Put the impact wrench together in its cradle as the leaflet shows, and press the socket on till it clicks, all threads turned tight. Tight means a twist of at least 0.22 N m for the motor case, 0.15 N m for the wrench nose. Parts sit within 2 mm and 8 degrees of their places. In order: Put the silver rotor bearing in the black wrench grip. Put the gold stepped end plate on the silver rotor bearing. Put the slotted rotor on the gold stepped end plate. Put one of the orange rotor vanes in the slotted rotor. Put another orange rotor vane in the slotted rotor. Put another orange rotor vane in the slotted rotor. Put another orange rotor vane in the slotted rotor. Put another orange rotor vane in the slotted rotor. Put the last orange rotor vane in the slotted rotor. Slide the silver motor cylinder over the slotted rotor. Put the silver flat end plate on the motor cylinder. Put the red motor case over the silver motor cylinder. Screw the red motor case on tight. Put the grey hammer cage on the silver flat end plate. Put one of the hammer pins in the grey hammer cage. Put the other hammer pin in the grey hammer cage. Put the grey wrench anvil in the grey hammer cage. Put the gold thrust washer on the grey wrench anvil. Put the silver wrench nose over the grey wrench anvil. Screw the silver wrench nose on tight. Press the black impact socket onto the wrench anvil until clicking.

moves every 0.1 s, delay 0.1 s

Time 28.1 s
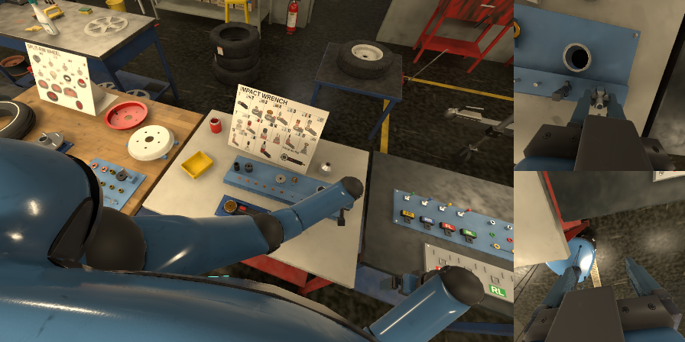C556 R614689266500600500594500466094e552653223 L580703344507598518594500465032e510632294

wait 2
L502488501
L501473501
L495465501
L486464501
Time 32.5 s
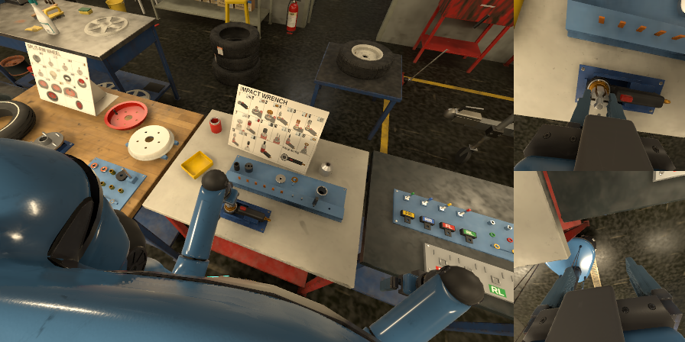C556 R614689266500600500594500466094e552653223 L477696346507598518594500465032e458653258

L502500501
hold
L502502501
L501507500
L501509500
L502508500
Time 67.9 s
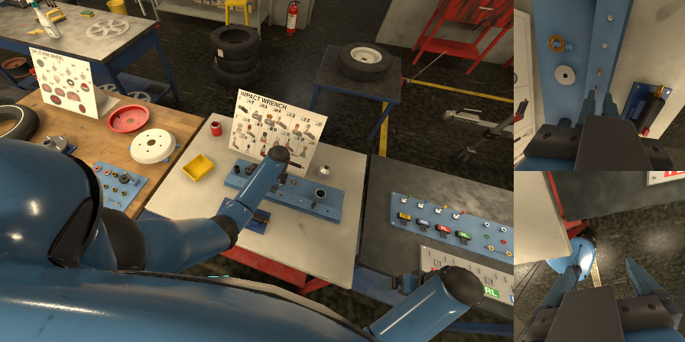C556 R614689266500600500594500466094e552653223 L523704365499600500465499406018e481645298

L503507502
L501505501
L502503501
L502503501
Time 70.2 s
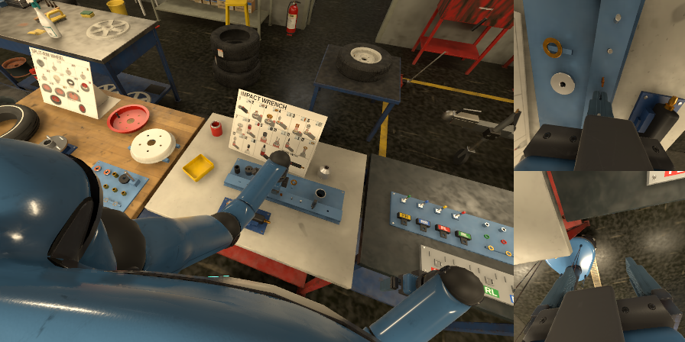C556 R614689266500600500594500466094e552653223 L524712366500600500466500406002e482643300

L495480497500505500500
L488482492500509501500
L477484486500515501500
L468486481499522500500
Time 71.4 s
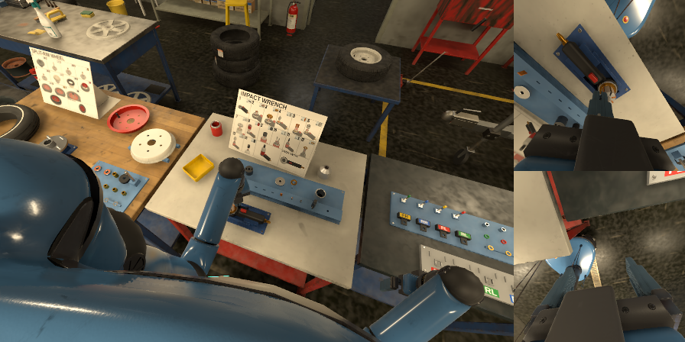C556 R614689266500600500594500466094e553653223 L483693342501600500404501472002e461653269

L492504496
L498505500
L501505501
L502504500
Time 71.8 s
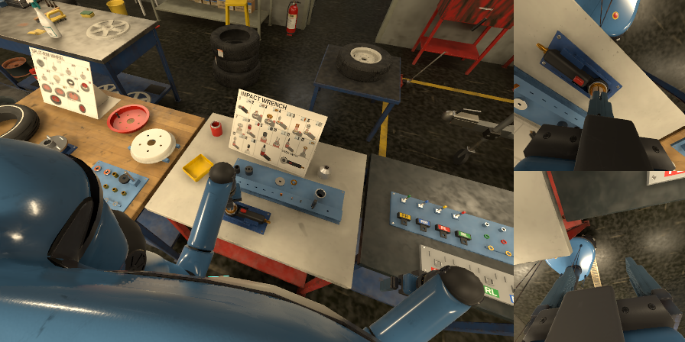C556 R614689266500600500594500466094e552653223 L478694339500600500401500483002e459653265

L502502500
hold
hold
L501501502
L501502504
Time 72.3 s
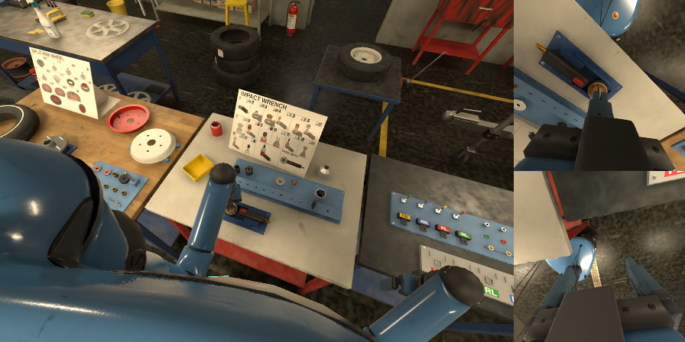C556 R614689266500600500594500466094e552653223 L478695339500600500401500483002e459653264

L501503505
L502504503
L502505501
L501505500
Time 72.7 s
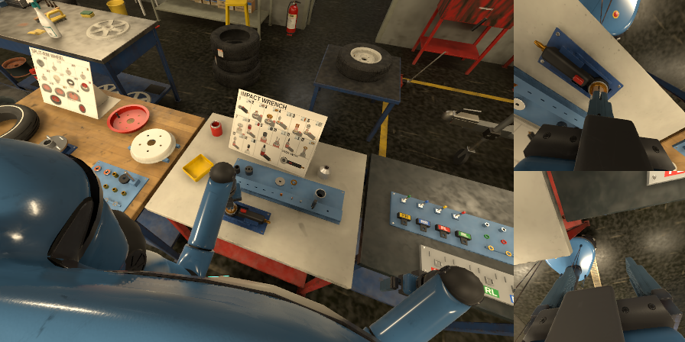C556 R614689266500600500594500466094e552653223 L478695340500600500401500483002e460653265

L501504501
hold
hold
L502507500
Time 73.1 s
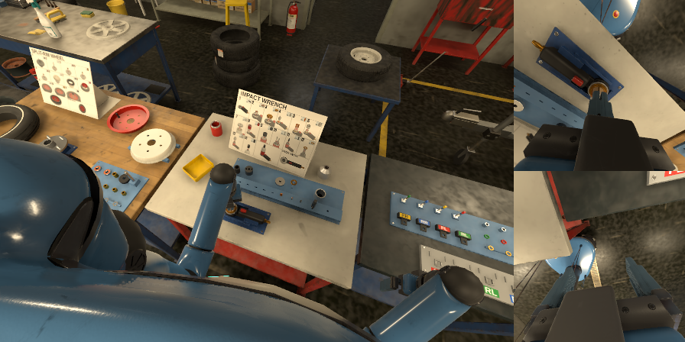C556 R614689266500600500594500466094e552653223 L478697341500600500401500483002e460653265

L502514500
L501514500
L501510501500499500510
L501506501500499500507
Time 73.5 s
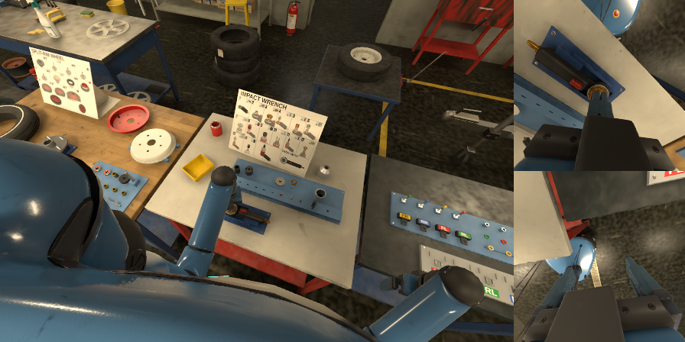C556 R614689266500600500594500466094e552653223 L478701340500600500401500483002e459653264

L502502501500500500500
L502501500
hold
hold
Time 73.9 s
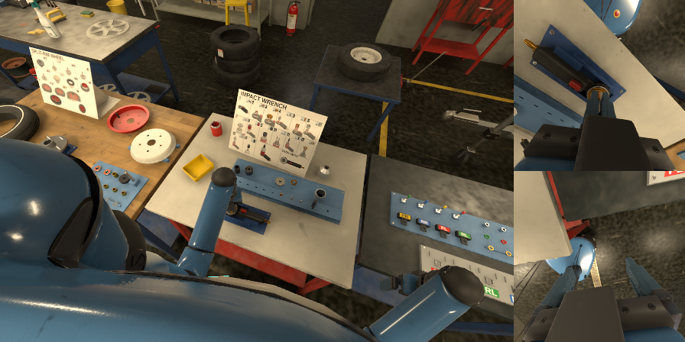C556 R614689266500600500594500466094e552653223 L478702340500600500402500482008e459653264

hold
hold
L501489501
L502478501500500500510
L508480503500497500500
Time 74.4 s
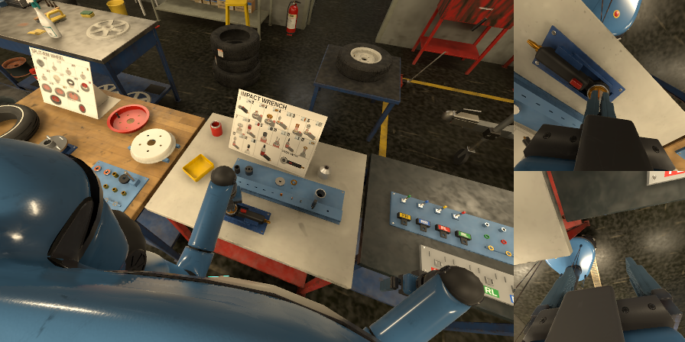C556 R614689266500600500594500466094e552653223 L478699340500600500402500482008e459653264

L515488506500493500500
L525496510500487500500
L534502514499482500500
L543506518499478500500
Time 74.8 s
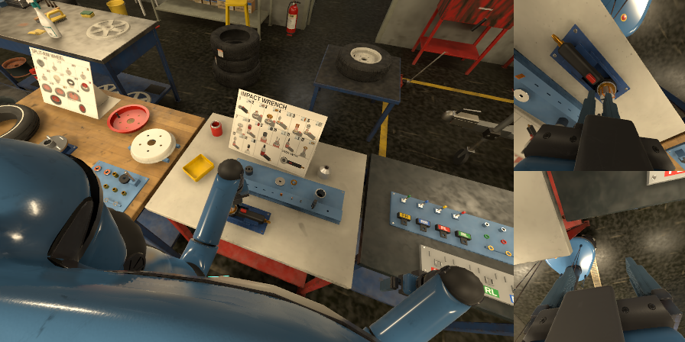C556 R614689266500600500594500466094e553653223 L486694344500600500405500468018e461653269

L549509519500475500500
L551510519500474500500
L551511520500473500500
L551512520500473500500
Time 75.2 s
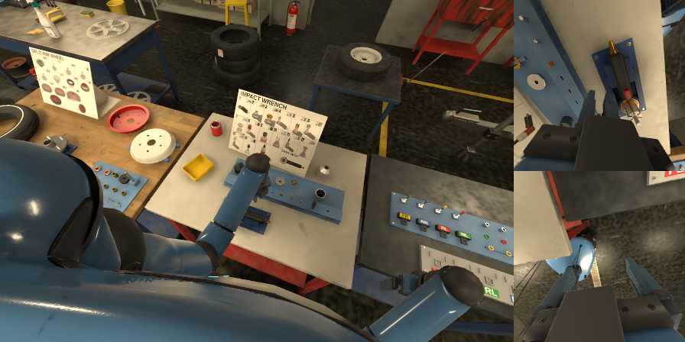C556 R614689266500600500594500466094e552653223 L510698353499600500428499431018e471650285

L550513520501474499500
L545513518501476499500
L538512515500480500500
L527510512500486500500
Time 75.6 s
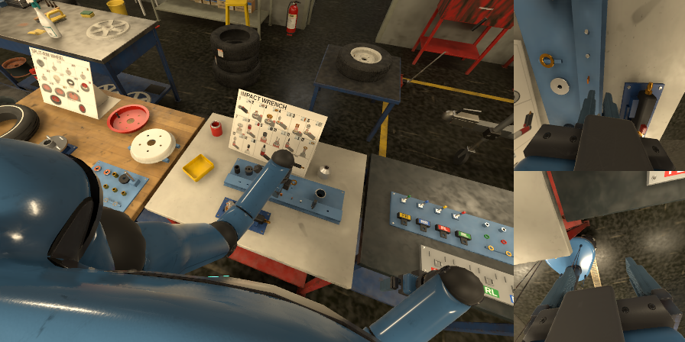C556 R614689266500600500594500466094e552653223 L529703360499600500457499410018e483644297

L518509508500491499500
L510508504501495499500
L504506502
L501505501
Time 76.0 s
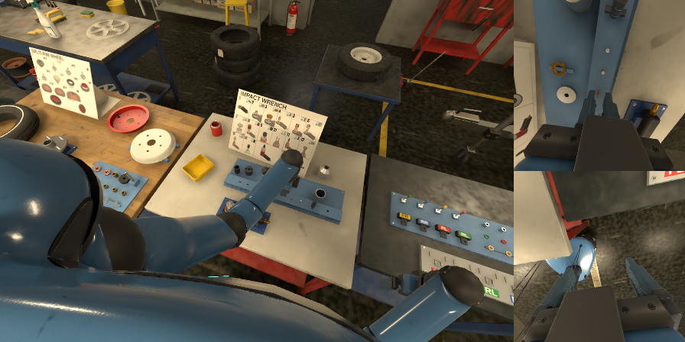C556 R614689265500600500594500466094e552653223 L534706362500600500465500406018e486642299

L501504501
hold
hold
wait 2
L502511501
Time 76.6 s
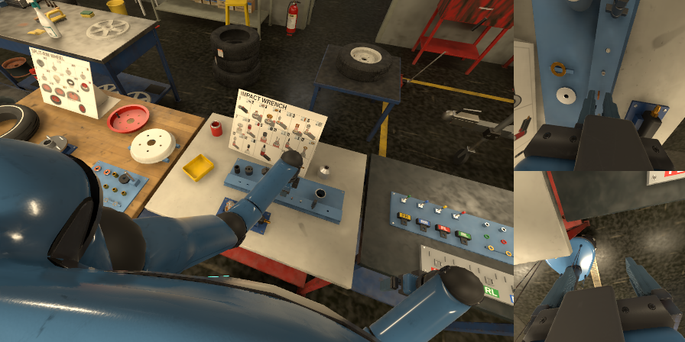C556 R614689266500600500594500466094e552653223 L534707362500600500465500406018e486642299

L502519501499499500500
L501514501
L501506501500500500500
hold
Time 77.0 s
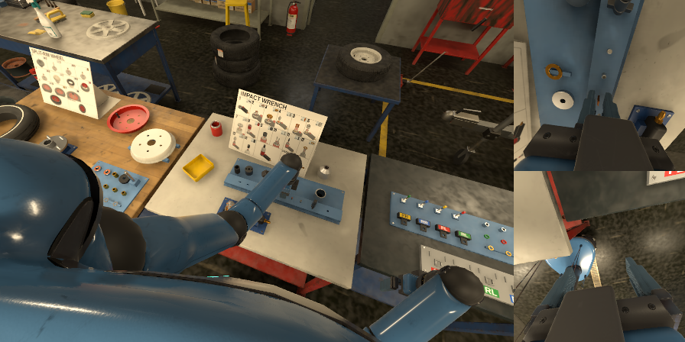C556 R614689266500600500594500466094e552653223 L534712362500600500466500406018e487642301

hold
L502501500500500500483
hold
hold
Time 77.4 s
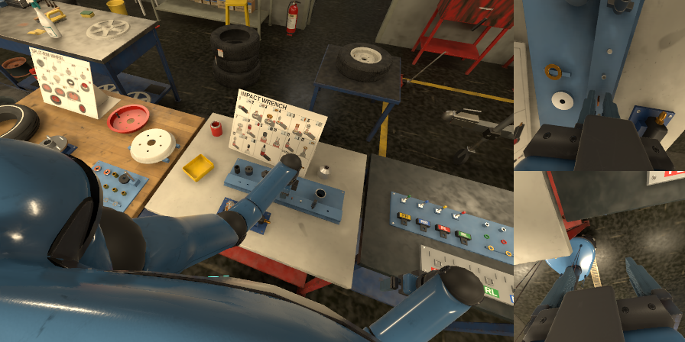C556 R614689266500600500594500466094e552653223 L534712362500600500465500406018e487642300

hold
hold
hold
hold
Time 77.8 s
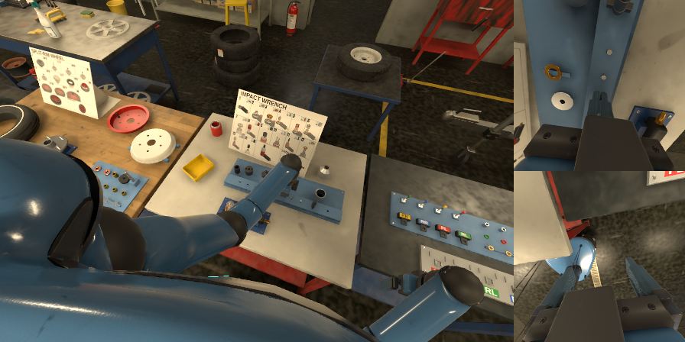C556 R614689266500600500594500466094e552653223 L534712362500600500465500406002e487642300

hold
L501492501
L500482501500499500500
L494481499500496500500
L486485497500491501500
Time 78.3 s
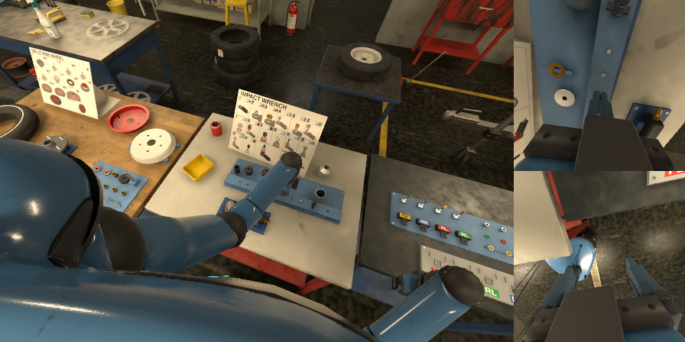C556 R614689266500600500594500466094e552653223 L534708362500600500466500406002e486642299

L475487494500484501500
L464488493499478500500
L453489490499472500500
L447490488500467501500
